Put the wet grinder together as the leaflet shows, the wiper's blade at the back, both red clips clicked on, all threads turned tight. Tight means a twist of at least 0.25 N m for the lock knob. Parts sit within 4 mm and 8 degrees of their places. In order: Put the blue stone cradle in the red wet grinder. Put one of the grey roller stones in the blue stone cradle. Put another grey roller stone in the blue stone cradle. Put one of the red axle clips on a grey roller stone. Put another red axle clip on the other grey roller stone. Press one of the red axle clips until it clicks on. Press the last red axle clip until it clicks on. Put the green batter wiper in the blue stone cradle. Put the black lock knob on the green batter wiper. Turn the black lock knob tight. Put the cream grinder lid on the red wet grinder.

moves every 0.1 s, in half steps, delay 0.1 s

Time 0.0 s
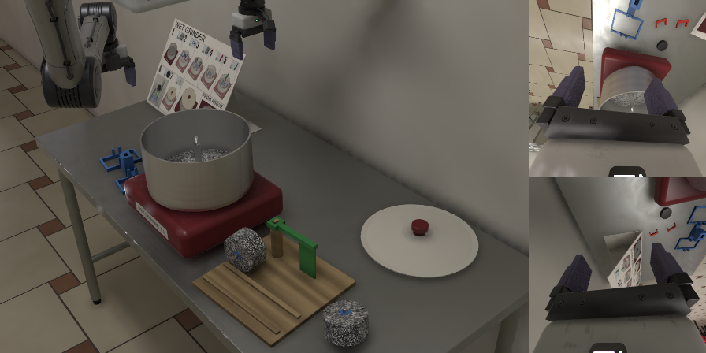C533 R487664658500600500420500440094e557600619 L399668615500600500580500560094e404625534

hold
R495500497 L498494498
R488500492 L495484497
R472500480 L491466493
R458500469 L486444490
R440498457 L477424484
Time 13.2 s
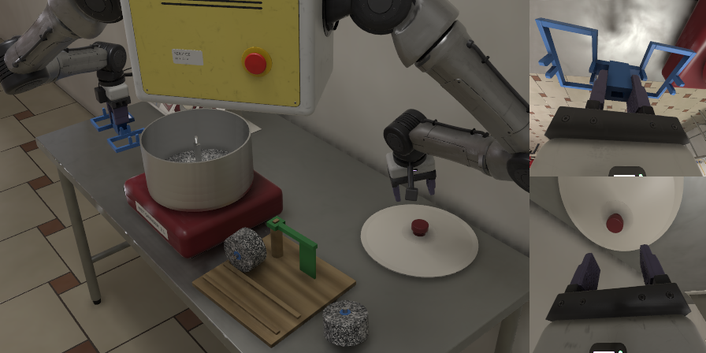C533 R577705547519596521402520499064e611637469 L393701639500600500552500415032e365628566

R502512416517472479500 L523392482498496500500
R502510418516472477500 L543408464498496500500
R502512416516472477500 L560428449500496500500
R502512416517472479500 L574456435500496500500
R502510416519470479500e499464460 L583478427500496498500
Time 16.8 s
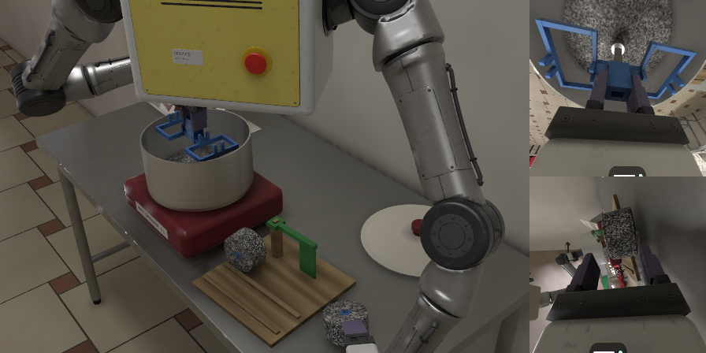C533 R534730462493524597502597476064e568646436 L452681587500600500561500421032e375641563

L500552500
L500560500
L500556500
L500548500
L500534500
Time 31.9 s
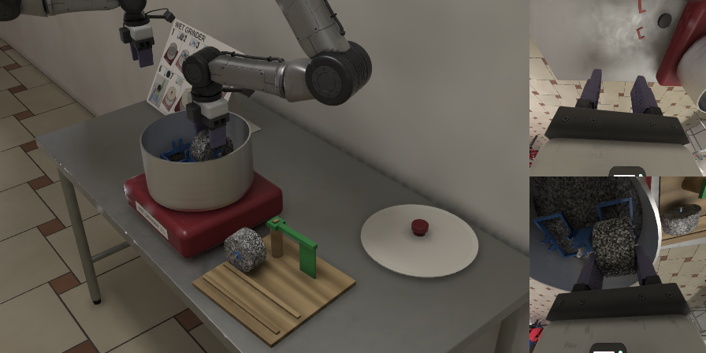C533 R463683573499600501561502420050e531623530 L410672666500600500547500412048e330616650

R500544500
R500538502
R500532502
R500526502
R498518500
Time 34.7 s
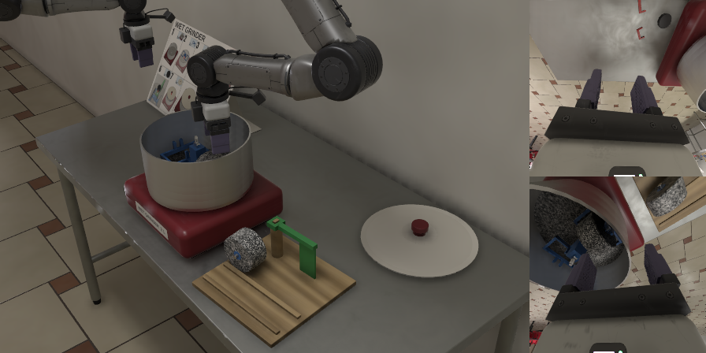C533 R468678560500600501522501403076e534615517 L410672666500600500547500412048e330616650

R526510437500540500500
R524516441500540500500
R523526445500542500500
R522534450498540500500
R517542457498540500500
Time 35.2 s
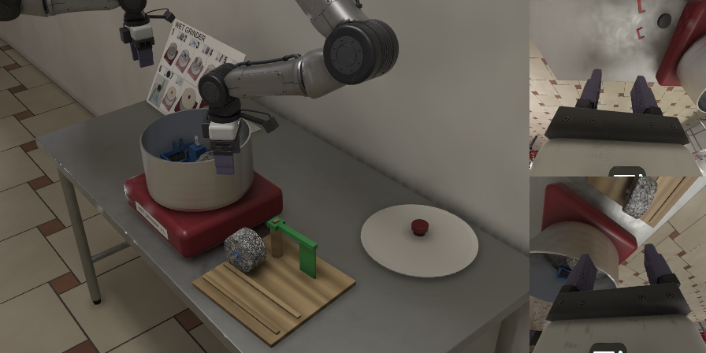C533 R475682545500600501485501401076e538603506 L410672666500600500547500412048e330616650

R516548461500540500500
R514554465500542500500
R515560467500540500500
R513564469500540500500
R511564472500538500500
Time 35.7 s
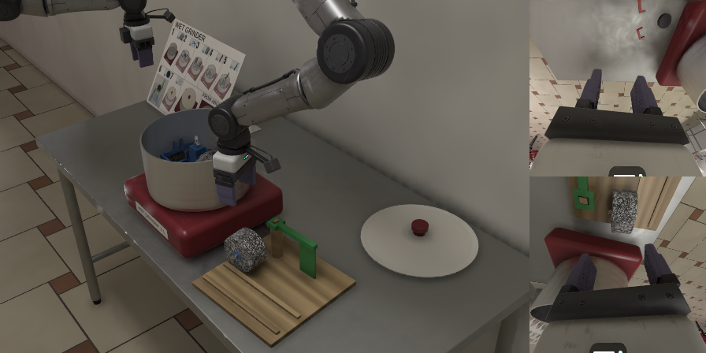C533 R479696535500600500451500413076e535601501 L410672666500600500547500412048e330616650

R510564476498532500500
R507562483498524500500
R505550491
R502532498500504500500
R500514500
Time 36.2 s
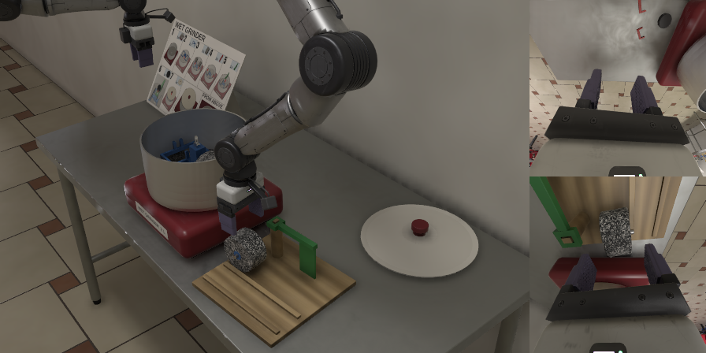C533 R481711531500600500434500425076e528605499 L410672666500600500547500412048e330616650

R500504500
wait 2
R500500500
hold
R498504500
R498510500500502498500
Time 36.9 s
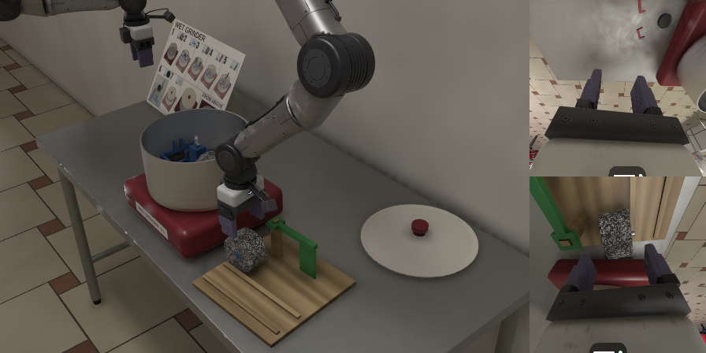C533 R481713531500600500433500425076e527606500 L410672666500600500547500412048e330616650

R498520500
R498534500502504500500
R498542502
R498544502
R498536502
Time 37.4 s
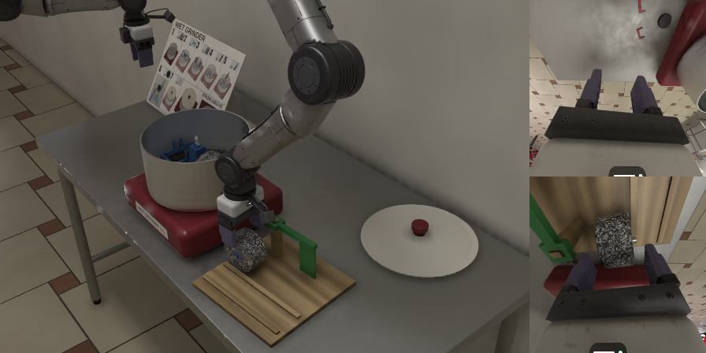C533 R481719531500600500432501427076e523610501 L410672666500600500547500412048e330616650

R500526500
R500514500
R502506500
hold
hold
R500500500500500500460
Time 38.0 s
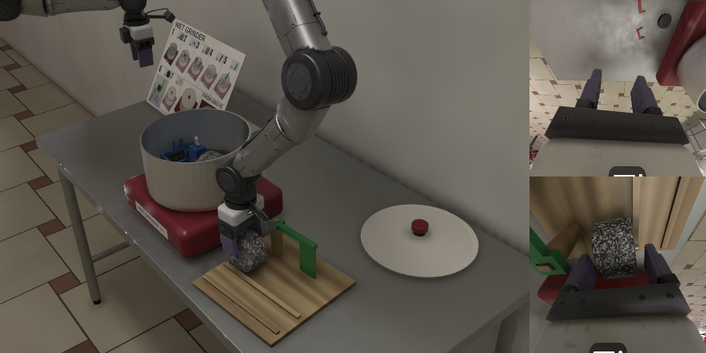C533 R481725531500600500432501427076e520613503 L410672666500600500547500412048e330616650

R500500500500500500460
R500500500500500500460
hold
R500500500500500500460
R500500500500500500460
R500500500500500500460
R500500500500500500490
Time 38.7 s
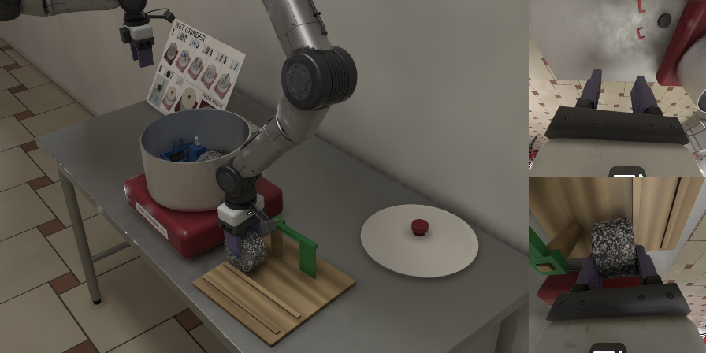C533 R481725531500600500432501427050e520613503 L410672666500600500547500412048e330616650

R500500500500500500490
R500500500500500500490
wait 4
R500490500 L508500499500504500508
R500478500 L520500497500508500500
R500456498500498500500 L541500491500514500500
R502434498500494500500 L557500486500520500500
R500406498500484500500 L578500483500528500500
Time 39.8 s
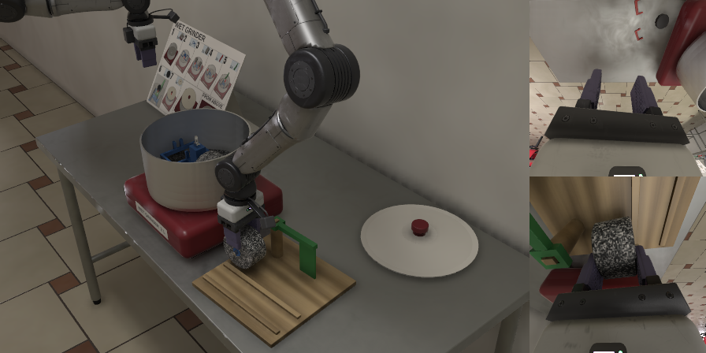C533 R481721531500600500432501427050e522611501 L413672666500600500543500410048e334618651

R500392500500474500500 L590502481500534500500
R500388500500468500500 L590510481500538500500
R502390500500468500500 L578522483500538500500
R498388498500468500500 L557544488500538500500
R496388503500468500500 L535566492500538500500
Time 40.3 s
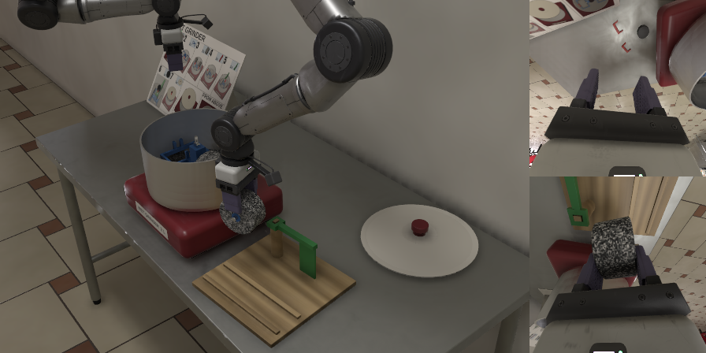C533 R481695531501600500450500413050e535598498 L434674662500600500514500401056e353625655

R492392512500466500500 L515586495500538500500
R488398522500464500500 L504598499500538498500
R478414538500462500500 L500602500500536498500
R471430554500462502500 L500602500500536500500
R459450572500462502500e473558523 L500602500500538500500
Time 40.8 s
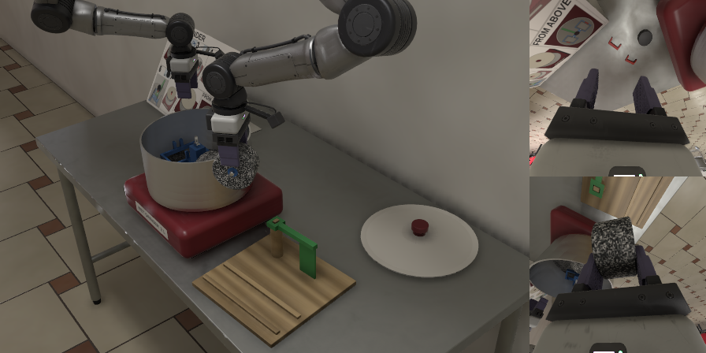C533 R478669535501600500480500402050e543590499 L439696661500600500480500402056e361627654

R454466587500462500500e452586530 L500602502500538500500
R447484596500464500500 L498598500500538498500
R445492597500468502500 L498596500500534498500
R445496597502468502500 L500584498500526500500
R448496598502468500500 L502570500502516500500
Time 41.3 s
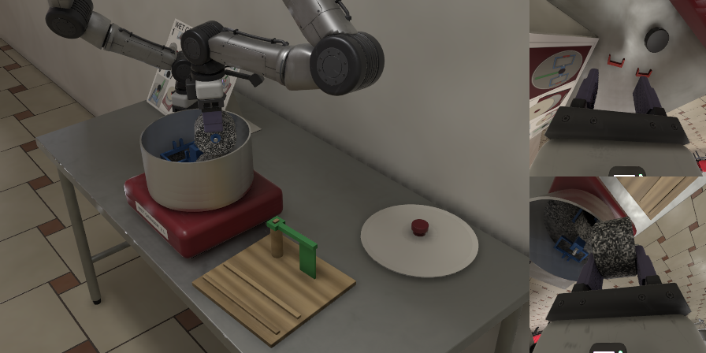C533 R466662557500600499512499401050e531611507 L439722661500600500449500414056e372630652

R448500598502468500500 L502548500
R446504598500468500500 L498530500500502500500
R448508598500468502500 L500512500
R448514598500468502500
R451520594502468500500 L500500500
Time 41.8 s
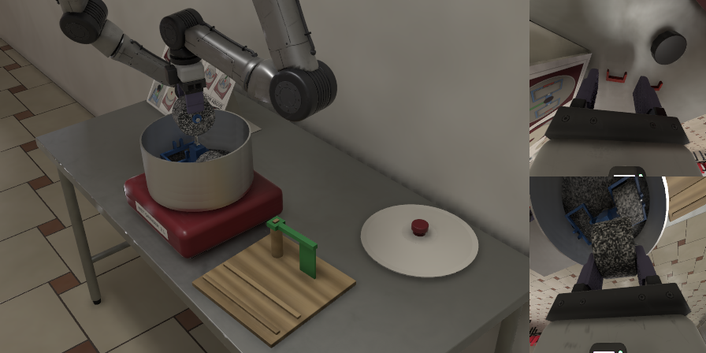C533 R453663579501600500538500408050e513632530 L439734660500600500442500418056e381632648

R454526585502470500500
R466536563500478500500
R480544540500488500500
R492538515
R499524504
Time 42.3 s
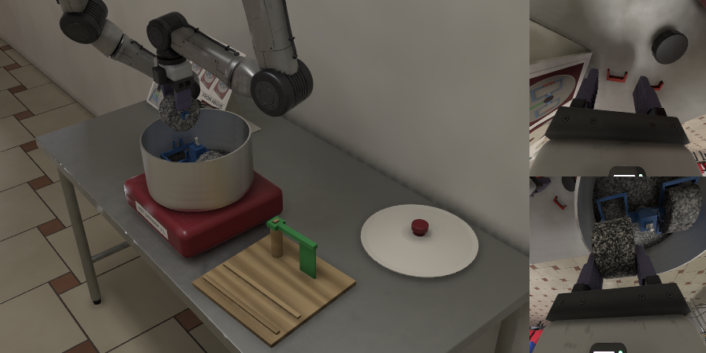C533 R441673601500600500560500420050e504639550 L439734661500600500442500418056e380632648

R502510498
R502500498500500500500
hold
hold
R500502500
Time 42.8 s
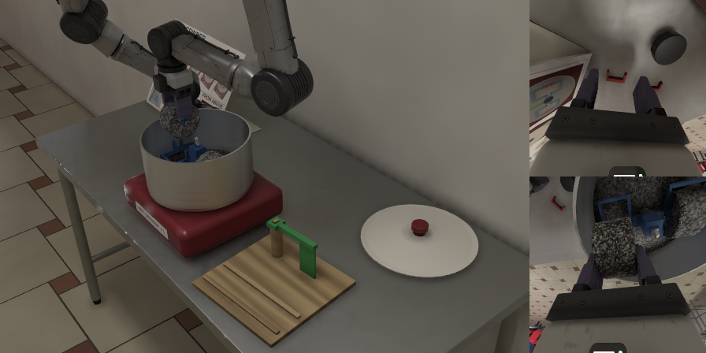C533 R441677601500600500561500421050e505639550 L439734660500600500442500418056e380632648

R500512500
R502530500500498500500
R502542500
R502550500
R500550498
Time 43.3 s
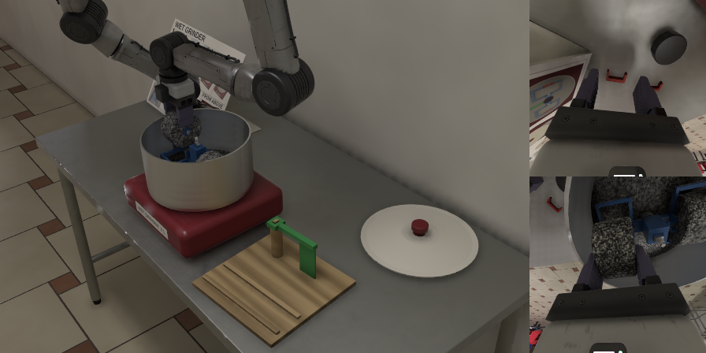C533 R441685601500600500561500421050e505639550 L439734661500600500443500418056e380632648

R500546498
R502538498
R502530500
R502526500
R500518500
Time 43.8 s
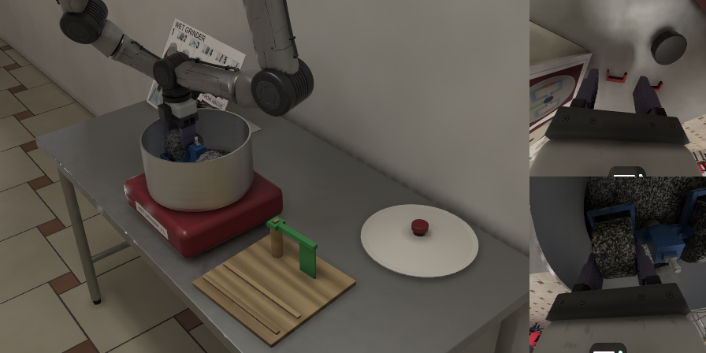C533 R442697601500600500561500421050e505639550 L439734660500600500443500418056e380632648

R500510500
R500502500
R500498500
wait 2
R500504500498500500512
hold
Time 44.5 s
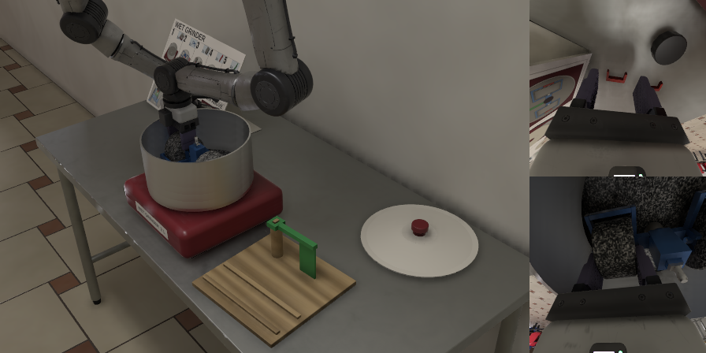C533 R442699600500600500561500421050e505639550 L439734661500600500443500418056e380632648

hold
hold
hold
hold
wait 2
L500508500
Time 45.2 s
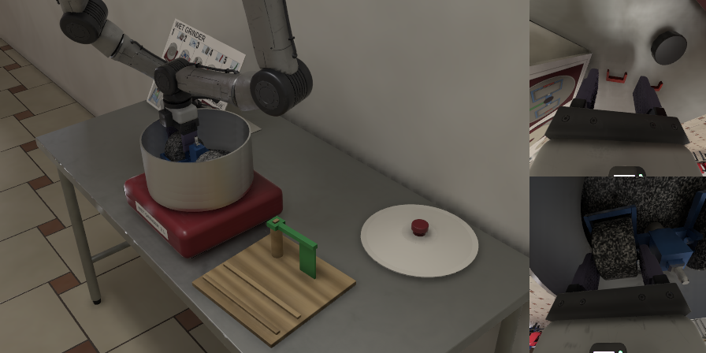C533 R441700601500600500561500421062e504639551 L439734661500600500443500418056e380632648

L500520500
L502536500
L500544500
L500538498
L500526498
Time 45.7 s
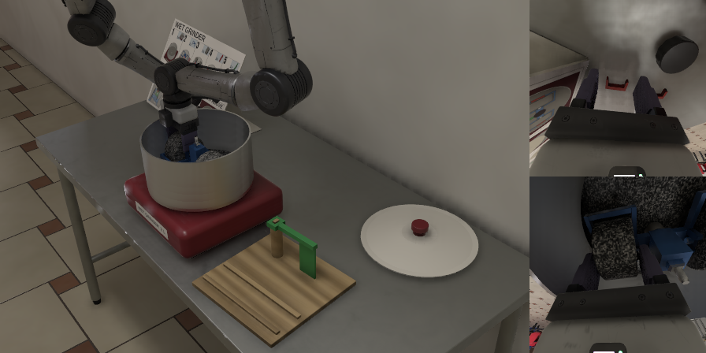C533 R442700600500600500561500421062e504639551 L439741661500600500442500418056e387633645

L500514500
hold
hold
L498500500500500500460
L500500500500500500460
L500500500500500500460
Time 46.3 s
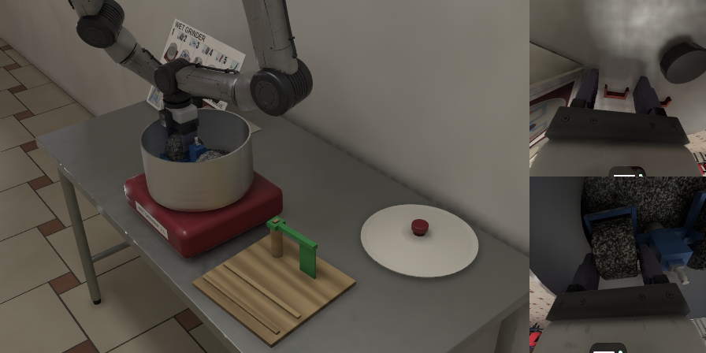C533 R442700600500600500561500421062e504639551 L439744660500600500443500418056e392634643

hold
hold
hold
hold
L500500500500500500460
L500500500500500500460
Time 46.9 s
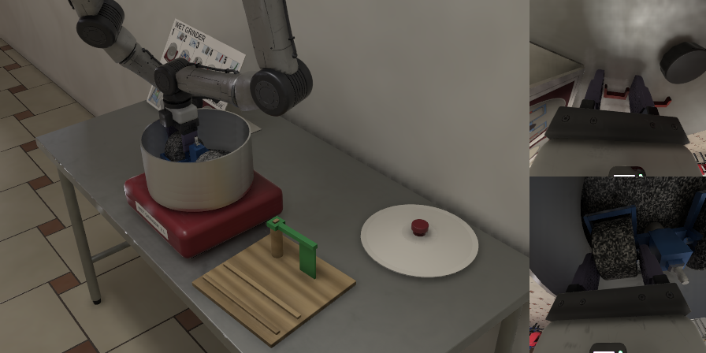C533 R442700600500600500561500421062e504639551 L439744661500600500443500418037e392634643

hold
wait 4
R500490500 L500490500
R500476500 L500478500
R500454502502498500500e503498491 L498464498498494502500
R501438504504496499488 L497454494495488505500
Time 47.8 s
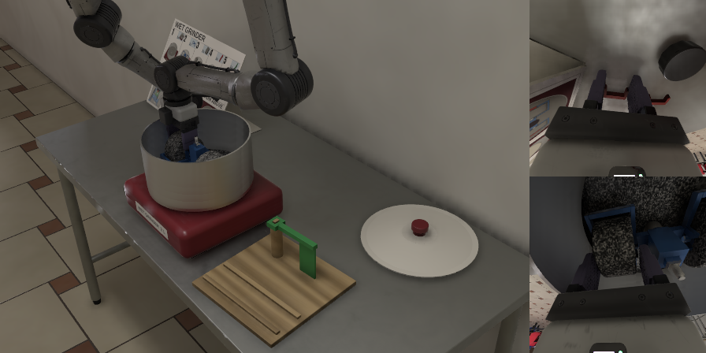C533 R442698600500600500561500421062e505639550 L439742661500600500443500418036e389634644

R502440510514488498500 L496456490490480510500
R504452522522478496500 L496466489484474515500
R504468526527472493500 L498472488483470517500
R504478526528472495500 L498472486484468515500
R500484524528472495500 L496474487485468517500e502496510
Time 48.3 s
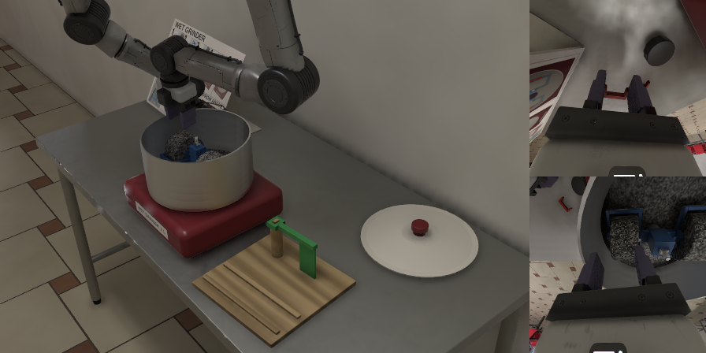C533 R442685604501599514572509431050e509638551 L438732658492599490459487410036e383633647

R502486526528472495500 L493474485483468517500e504496510
R502486526530472495500 L498474488483468517500
R502486526530472497500 L498474486484468515500
R500488524528472497500 L498474486484468515500
R502486524528472495500 L496472487485468517500
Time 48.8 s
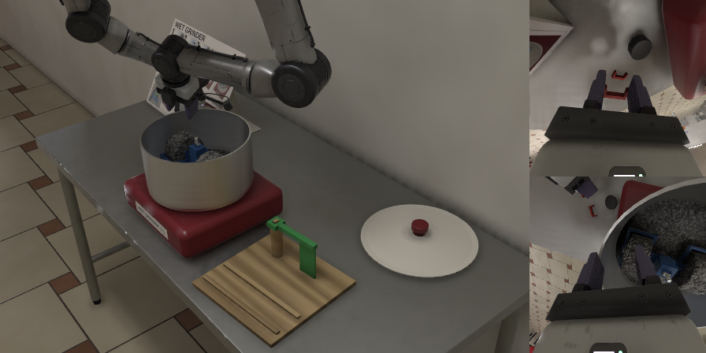C533 R442681610499593536586519452050e516636555 L437726655484595473487471405036e383632649

R500484524528472495500 L498472488483468517500
R500484524528472495500 L498474486483468517500
R500486524528472495500 L498474486483468517500
R500486524530472497500 L498472486484468515500
R502484524530472497500 L500472486484468515500
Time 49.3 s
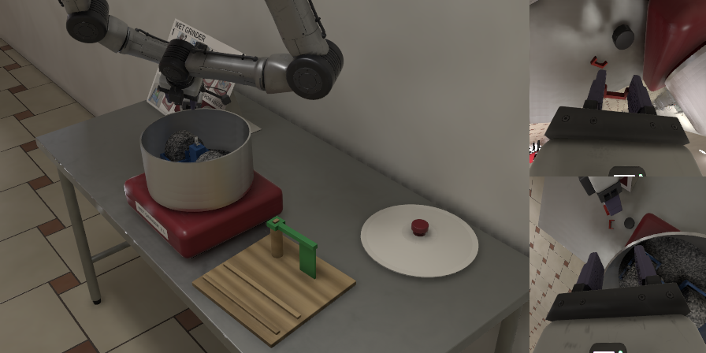C533 R442677617489580558596524484050e523633559 L437718651481586453522457412036e383632649

R500484522528470495500 L500474486485468517500
R500484522528472495500 L500474488485470517500
R500484522528472495500 L500472488484470515500
R499484520528472497500 L498472486482468515500
R500484522528472497500 L498472486483468517500
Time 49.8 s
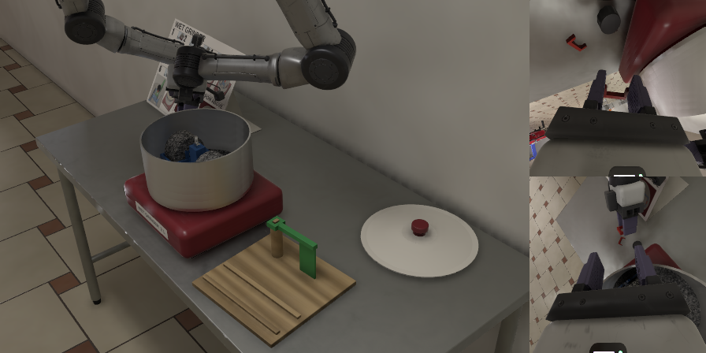C533 R442673623475564573597521515050e530630563 L437711648485576437551451429036e381633648

R499486520528472495500 L500472488483468517500
R497484521528472495500 L502472487484468515500
R499484520528472495500 L500472488484468515500
R499484518528472495500 L500474488485468517500
R498488514524476496500 L502472489483468517500
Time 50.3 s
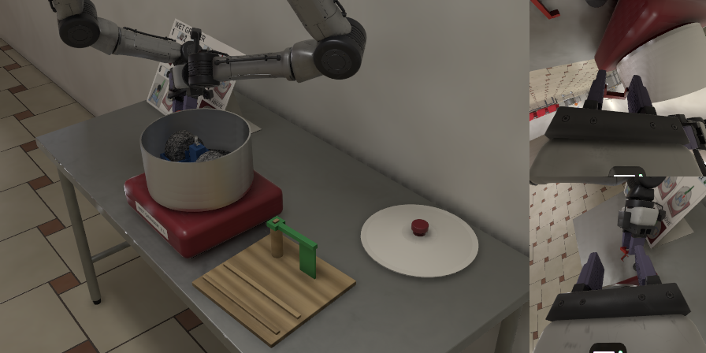C533 R442669628457546578590510543050e536626567 L437704644496564423575452456036e376634645

R500490512518482499500 L502472487482468515500
R499492508514486500500 L500472488484470515500
R499494508510490498500 L500472488485470517500
L503472491485468517500e473502486
R500498502 L501474492482468515500
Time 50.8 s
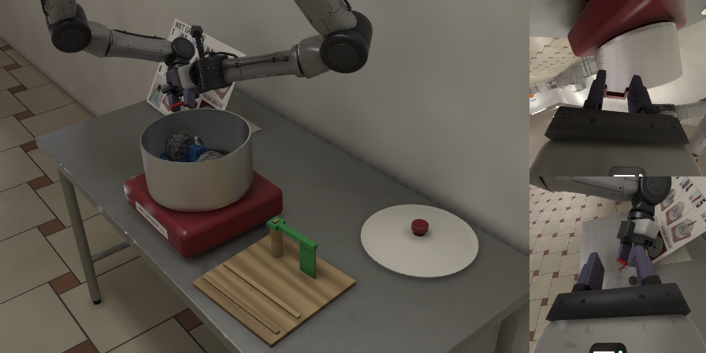C533 R442666631446535576582500558050e539624569 L437696642510553416590460486036e371635641

L500474490482468515500
L502474487484468515500
L502472489485468517500
L503472491483468517500
L503474491482468515500
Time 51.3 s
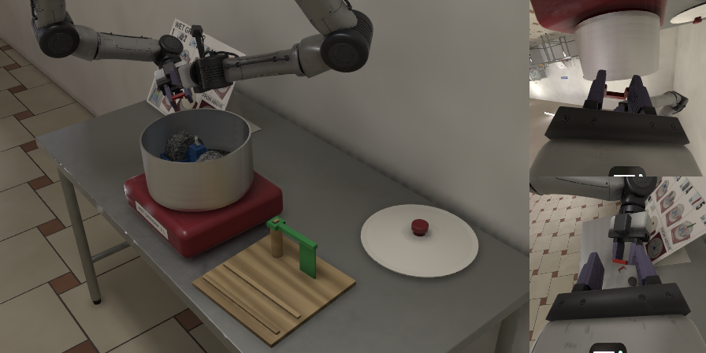C533 R442666631446535576581500558050e539624569 L437689639528543414595473518036e364636635

L503474491484468515500
L501474492484468515500
L501474492484470515500
L501478494488474512500
L501482496490480510500
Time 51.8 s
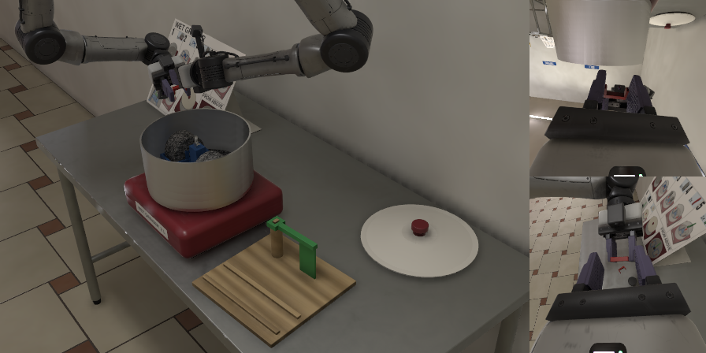C533 R442666631446535576582500558050e539624569 L438682637547536419588491547036e357637626

L502488498493486507500
L502492498495490505500
hold
L500500498498498500500
hold
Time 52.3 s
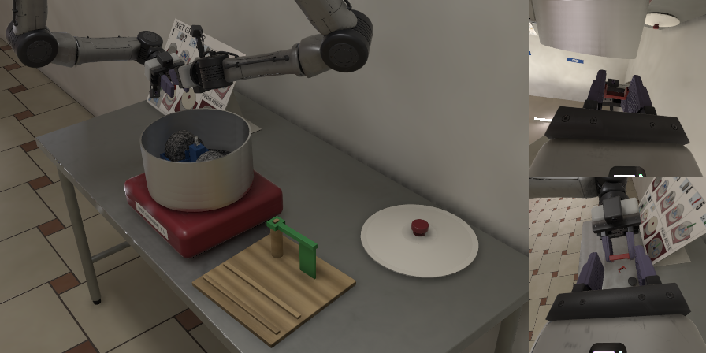C533 R442666631446535576582500558050e539624569 L438679636554534423582499558036e354637622

hold
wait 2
R495504505
R490506512
R485510521502500502500
R482512525
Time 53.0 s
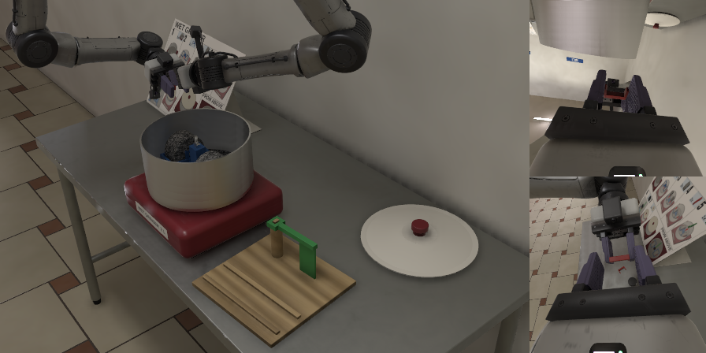C533 R441667632446535576582500558050e538624570 L438679636554534423582500558036e354637622

R483514521
R487508516
R493504509
hold
hold
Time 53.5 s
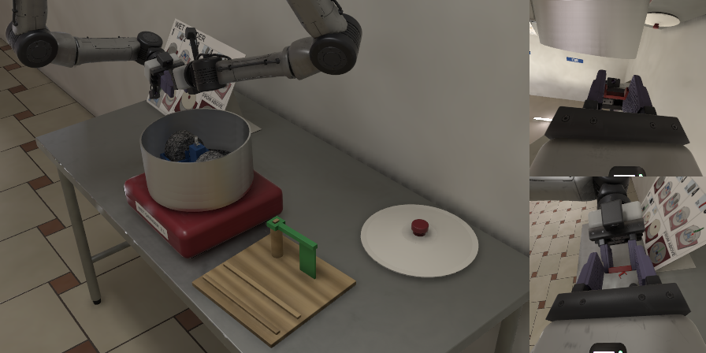C533 R437669637445534577582500558050e534627573 L438679636554534423582499558036e354637622

R500500500500500500460
R500500500500500500460
R500500500500500500460
R500500500500500500460
R500500500500500500463
